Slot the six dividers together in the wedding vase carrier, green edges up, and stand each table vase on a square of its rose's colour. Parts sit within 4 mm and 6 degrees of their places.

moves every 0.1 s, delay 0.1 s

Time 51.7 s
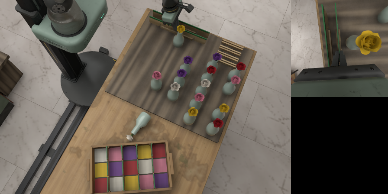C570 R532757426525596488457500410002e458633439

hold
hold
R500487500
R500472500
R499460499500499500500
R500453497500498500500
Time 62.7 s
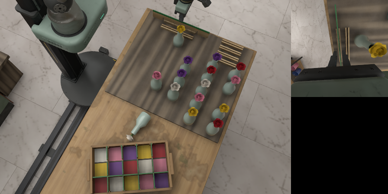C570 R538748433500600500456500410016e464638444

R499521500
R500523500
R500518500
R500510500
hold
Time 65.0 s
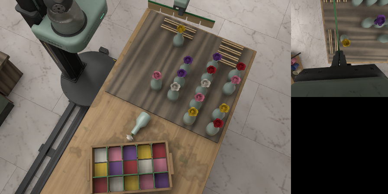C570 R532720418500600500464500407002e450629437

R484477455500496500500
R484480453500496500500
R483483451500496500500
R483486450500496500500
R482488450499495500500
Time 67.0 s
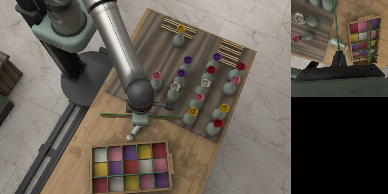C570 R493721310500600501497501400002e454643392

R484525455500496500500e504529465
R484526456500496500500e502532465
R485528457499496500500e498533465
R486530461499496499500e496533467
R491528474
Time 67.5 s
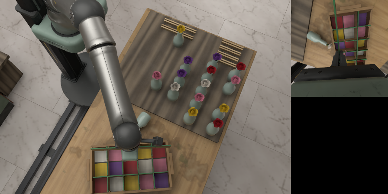C570 R484735285500600501505501400002e455660371

R495523487499499500500
R499512496
R500504499
hold
hold
R501502500
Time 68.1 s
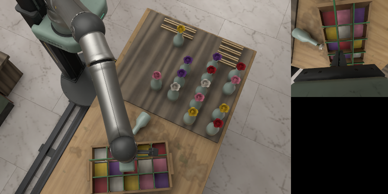C570 R482743280500600500507500400002e455667365

R502504500
R502508500
R501511500
R500514500
R500516500
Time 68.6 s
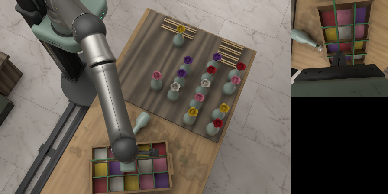C570 R483747280500600500507500400002e455669364

R500517500
R500517500
R499515500
R499512500
R500508500
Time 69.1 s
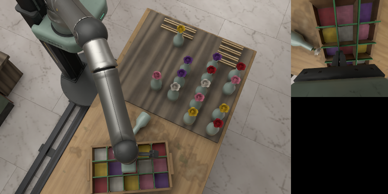C570 R483756280500600500507500400002e456672363

R500505500
hold
hold
R500502500501500500514
hold
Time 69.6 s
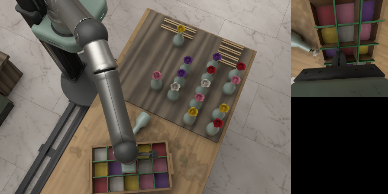C570 R483758280500600500507500400004e456672363

hold
hold
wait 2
R500487501500500500526
R502475504500501499500
R508471518500505496500
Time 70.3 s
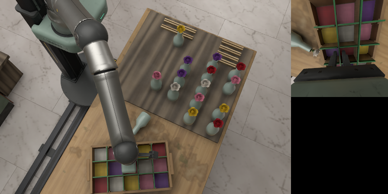C570 R483756280500600501507501400027e456672363

R514473533500508493500
R518474542500510492500
R519476545500511491500e497460539
R520478545500511491500
R520478546499511491500
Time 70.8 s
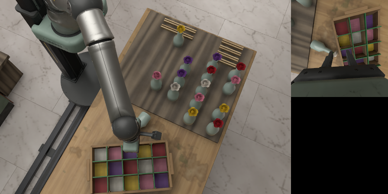C570 R490742298513599499491500400042e454652378

R519480546499511492500
R520481546499511492500
R520483547498511491500
R520485547497511491500
R520487548497511492500
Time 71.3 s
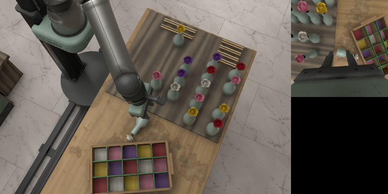C570 R501731323529595491470500405042e447635401

R521490548497511492500
R520492548497511492500
R520495548496511492500
R520498547496511492500
R519500546496510492500
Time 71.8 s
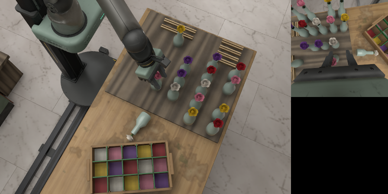C570 R513726350540589477450500413042e438625420

R517502540496509494500
R514503533496508495500
R513503530497507496500
R514504529497507496500e510502527
R515506529496508496500e515505533
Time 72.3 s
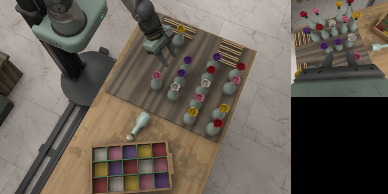C570 R522727370544582463436500423042e437624434

R516506529496508495500
R516508525497507495500
R515511516497506496500
R511510507
R505505503499501499500
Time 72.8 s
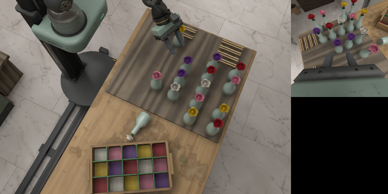C570 R530731384545575452427500432042e447630454

hold
hold
hold
R501502499
R507512492
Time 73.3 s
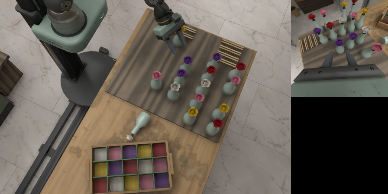C570 R531732384545574451426500433042e449632457

R513522485
R516527482
R515526483
R513522485
R510517489
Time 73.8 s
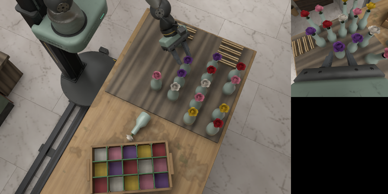C570 R538743377545574450426500433042e463638451

R506509494
hold
hold
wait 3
R500500500500500500460
R500501500500500500460
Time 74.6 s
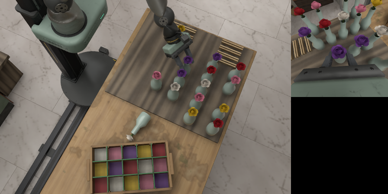C570 R541748374545574451426500433042e468641448

R500501500500500500460
R500500500500500500490
R500500500500500500490
R500500500500500500490
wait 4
R500485500
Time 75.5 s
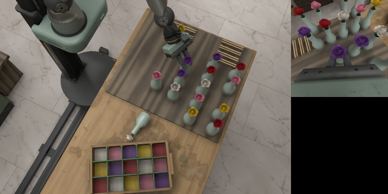C570 R541748374545574450426500433021e468641448

R500468500
R500455500500501500500
R500449499
R500445499500501500500
R499445496
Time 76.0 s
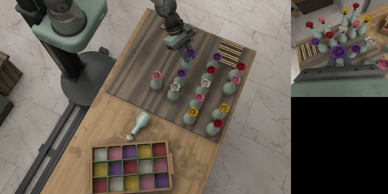C570 R541730374545574450425500433021e456633447

R499447491500501500500e469485485
R497449485
R494454474500502500500
R492463465
R491477456500502500500
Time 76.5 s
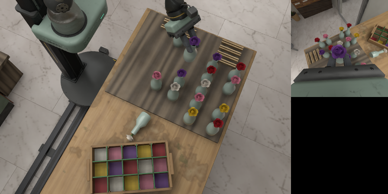C570 R539701367543575450424500435021e440625439

R488489449
R488501447499502500500
R488508448
R488514449500502499500
R487517449
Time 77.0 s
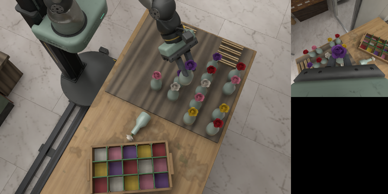C570 R533697340541575448422500437021e444626428

R488517450500501500500
R488517450499501500500
R488517450499502500500
R488517450
R488517450500501500500
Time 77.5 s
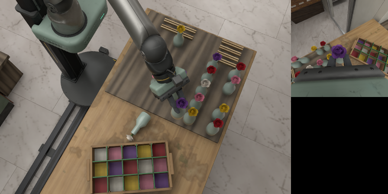C570 R526707312540575447420500440021e450632411

R487517449500502499500
R488518450
R489518451500501500500
R488519451500501500500
R488521451499502500500
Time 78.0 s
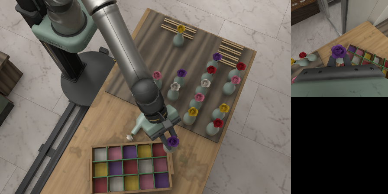C570 R519717284539575446419500442021e453643389

R489523453
R491525458
R493525471500501500500
R497522486
R500512496
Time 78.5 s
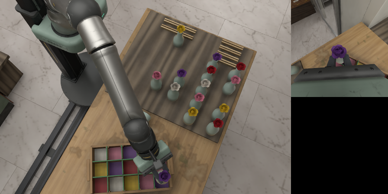C570 R513730260537575445417500444021e453659371

hold
hold
R501500501
hold
hold
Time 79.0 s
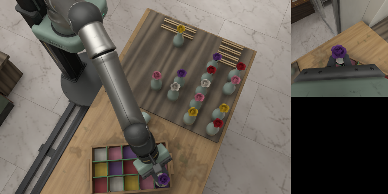C570 R513733259537575445417500444021e454661369

R500500501
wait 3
R501502500499500499500
R501504500
R500509500499500499500
R500514500
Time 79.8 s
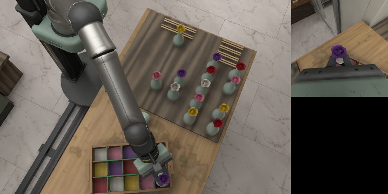C570 R513734259538574444417500444021e453661369

R500521500
R500524500
R500521500
R500516500
R500509500
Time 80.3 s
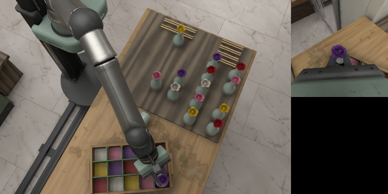C570 R513745259538573444417500444021e454665366

R500505501
hold
R500501500
hold
hold
R500501500500500500521
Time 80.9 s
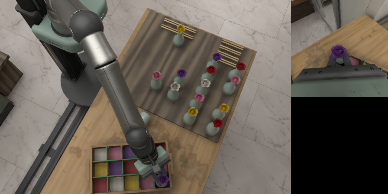C570 R513748259538573444417500444021e454666365

hold
hold
hold
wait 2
R495491507
R490482514
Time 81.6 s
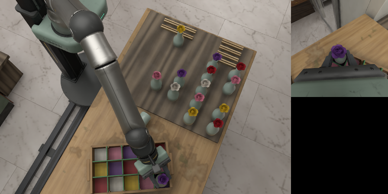C570 R513748260538573444417500444042e454666365

R487475520
R487475524501501500500
R487474532501502500500
R487475540500503500500
R489480545500503501500
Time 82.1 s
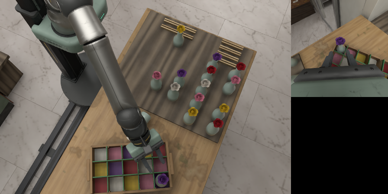C570 R506734274537573443416501446042e448650376

R492485547501503501500
R494489549501503501500
R495492550500503500500
R498495551500503500500
R499498551501504501500
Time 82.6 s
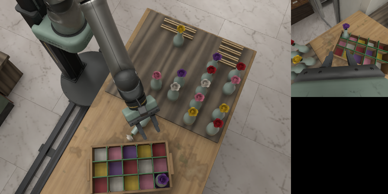C570 R502727301534573441413501451042e446634399

R500499550501504501500
R500500548500503500500
R500501546500503500500
R501501545500503501500
R502501545500503501500e504499544
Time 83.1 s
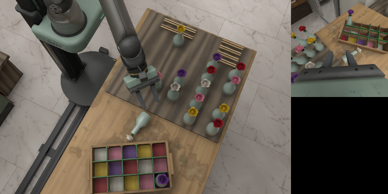C570 R502727328530574440410501456042e448629424

R501501546500504501500e501500543
R501502546500504500500e501503547
R502503549500503500500
R501504550500503501500
R502505550500504501500
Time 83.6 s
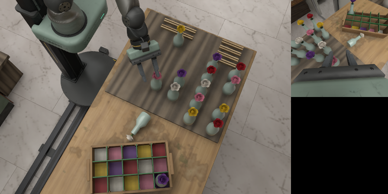C570 R503728354526574438408500462042e449630449

R503508542500504500500
R504511528500503500500
R503511514
hold
R500501501501500500500
